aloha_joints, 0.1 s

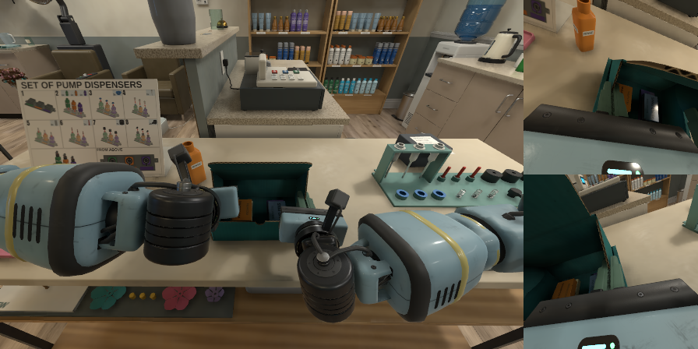R joints 118 28 -105 128 1 -100 107, 557 -91 899, 97 -3 -22, -4 -100 -6, 2. L joints 126 32 -94 128 36 -95 102, 546 100 917, 81 4 -58, 9 -99 6, 2. Torso joints 311. Base. Camera 230 0 1224, 78 0 -62, 0 -100 0
[2.197, 0.552, -1.641, 2.228, 0.632, -1.655, 1.779, 0.02, 2.058, 0.497, -1.826, 2.230, 0.013, -1.745, 1.865, 0.02, 0.311, 0.000, 0.000, 0.000]

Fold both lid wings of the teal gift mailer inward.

[2.196, 0.555, -1.637, 2.229, 0.633, -1.651, 1.782, 0.20, 2.057, 0.492, -1.825, 2.221, 0.024, -1.757, 1.861, 0.00, 0.311, 0.000, 0.000, 0.000]
